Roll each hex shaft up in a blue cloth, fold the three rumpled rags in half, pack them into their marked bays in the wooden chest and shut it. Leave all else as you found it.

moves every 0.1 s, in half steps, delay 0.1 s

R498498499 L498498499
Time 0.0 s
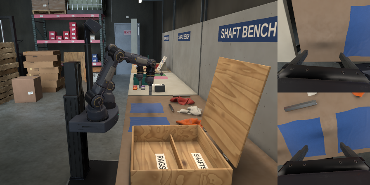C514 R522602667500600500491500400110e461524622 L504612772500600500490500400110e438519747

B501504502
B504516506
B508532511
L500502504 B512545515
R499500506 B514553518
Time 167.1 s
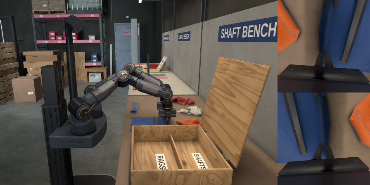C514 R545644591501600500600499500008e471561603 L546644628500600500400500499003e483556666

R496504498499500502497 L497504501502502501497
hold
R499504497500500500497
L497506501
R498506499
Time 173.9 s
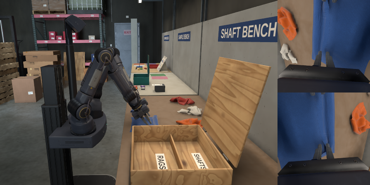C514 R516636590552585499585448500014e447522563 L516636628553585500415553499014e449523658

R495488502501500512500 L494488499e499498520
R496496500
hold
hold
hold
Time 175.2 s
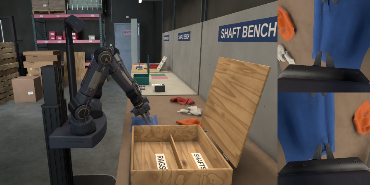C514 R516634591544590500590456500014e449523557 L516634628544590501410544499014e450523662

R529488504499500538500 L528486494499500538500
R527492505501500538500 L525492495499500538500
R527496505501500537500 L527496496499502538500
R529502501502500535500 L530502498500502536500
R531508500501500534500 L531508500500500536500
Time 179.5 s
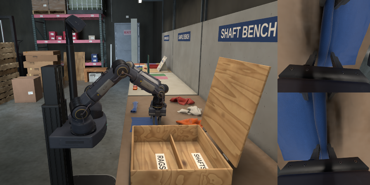C514 R527642591503600499600497500025e469538563 L527642627475597500403475500043e481551664

R496492498498498465500 L493498501
R496492500497498462500
R496492500499500463500 L496498500
R496492500498500465500 L496498500
R496492500498498465500 L494498499
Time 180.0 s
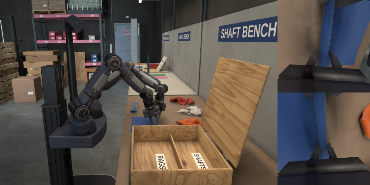C514 R527641591534594497594466501025e458529569 L526642627475597500403475500043e480551664

R495492502496498464500
R495494502496498464500 L493500501
R495494502496498464500
R496492500496498464500 L493498501
R496490500496498464500
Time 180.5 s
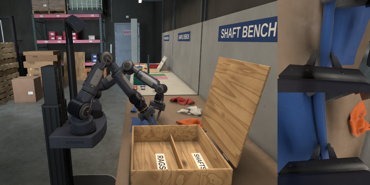C514 R526640591562578495579438504025e442532601 L525642627475597500403475500043e480550665

R496488498496498464500 L494498499
R496488498494498463500
R496488498494496463500 L494500499
R496488500496496464500
R498490499498498474500 L496498500
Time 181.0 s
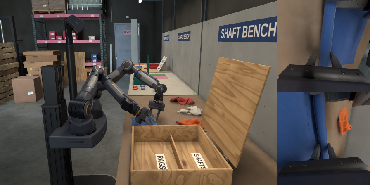C514 R525637591583555495555417509025e424561633 L524642627475597500403475500043e479550665

R498494499497500487500 L496498498
hold
R498498499501500498500
L498498499
hold
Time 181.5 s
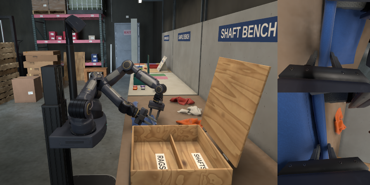C514 R525637591587550494550414510025e422568636 L524642627475597500403475500043e479549665

hold
L498498499501500498460
L498498499501500498460
L498498499500500500460
L498498499500500500460
hold
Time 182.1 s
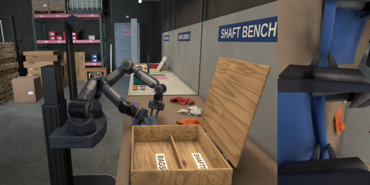C514 R525637592586550495550414510025e422568636 L524642627476597500403476500025e479549665

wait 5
R499498497500500500519
hold
hold
R496498498
hold
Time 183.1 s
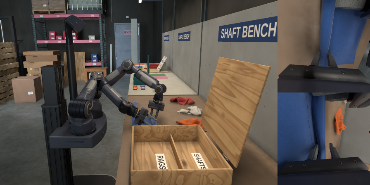C514 R526637591587550495550414510044e422567636 L524642627476597500403476499025e479549665

hold
hold
hold
R498502499502500505500 L498496499499502497500
R496506498507502517500 L496496498501502485500
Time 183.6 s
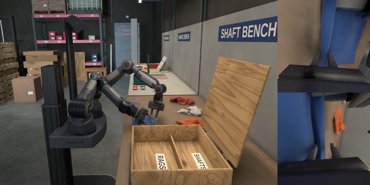C514 R525637591586550495550414510044e422566636 L524642627476597500403476499025e479549665

R494508499510502530500 L496496498501502471500
R490508497511502535500 L495496497502502465500
R490510497511502535500 L496496500502504465500
R491510500510502537500 L496496500502502465500
R489512499507500539500 L496494500502500465500
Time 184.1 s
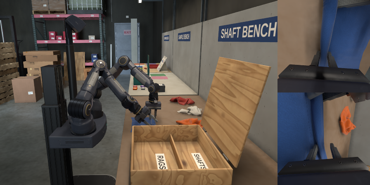C514 R524638591571571498571429501043e436536610 L523642627502600502400502500025e470538665

R489510499503500538500 L496494498502500465500
R492508498501500538500 L498494499503502463500
R494506499499500538500 L497492501501500462500
R493504496500498536500 L496490500501500462500
R491502500501498537500 L496490500503500463500
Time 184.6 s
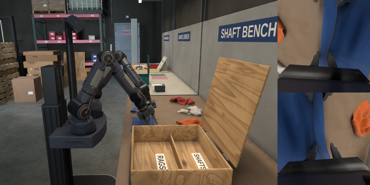C514 R523640591544590499590456500044e454526567 L523641627534594503406534501025e459529658

R491500500502500535500 L496492500505502464500
R493500501501500530500 L496492498504502471500
R495502502500500522500 L496490500503500477500e461496417
R495502502501500521500 L496492503502500479500e471502438
R494504499502500523500 L494494504504500475500e495504479
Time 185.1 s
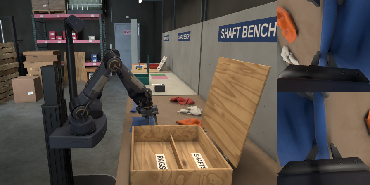C514 R521641591519598500598481500044e462532557 L522640627558581505418558504025e448526637

R494504499501500530500 L494492504505500469500
R495502502501500534500 L497488501502502465500
R492502503500500536500 L498488499502504465500
R491502500499500538500 L496488498503504463500
R491504500501500537500 L496488498505504464500
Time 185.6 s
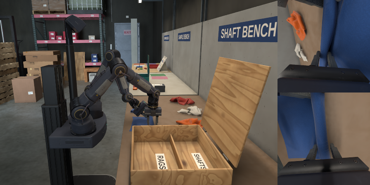C514 R520641591491600500600509500044e472540556 L521638627578562506438578508025e454529639

R493502501502500526500 L496492498502502474500
R496500500501500512500
hold
hold
hold
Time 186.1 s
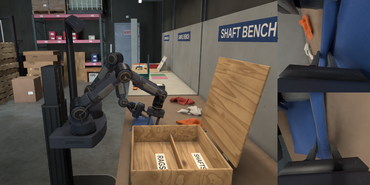C514 R519642591476597501597524500044e475545556 L521637627586550506449586510025e457531636

hold
R500498500500500500460
R498498499500500500460
R498500499500500500460
R497498501500500500461
L497496501499500497500
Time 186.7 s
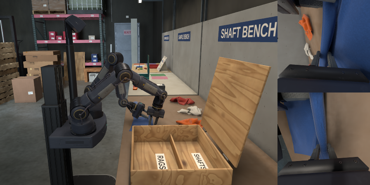C514 R519642591475597501597525500025e476545556 L521637627586550506449586510025e457531636

hold
L498496499
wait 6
R499500502
R499500502498500499500
hold
